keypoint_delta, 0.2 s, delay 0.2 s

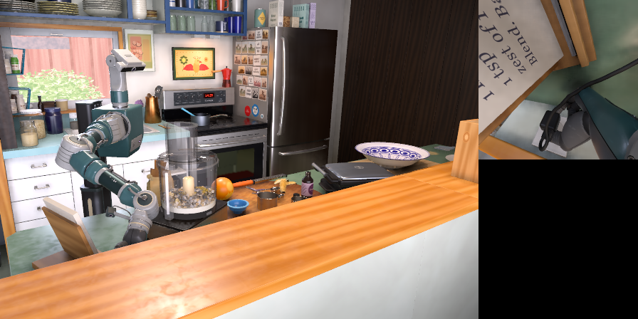R -318 538 840, -18 -1 -98, 0 100 -1, 21, tips 16 22 124, 15 70 125, 6 45 62, -10 43 56, -22 42 51. Base. Camera 612, 0 27 96, 100 -1 0

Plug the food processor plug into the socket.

R500499487506515499505485500t502531490i506468488m500500500r499500500l501499500 B500500500
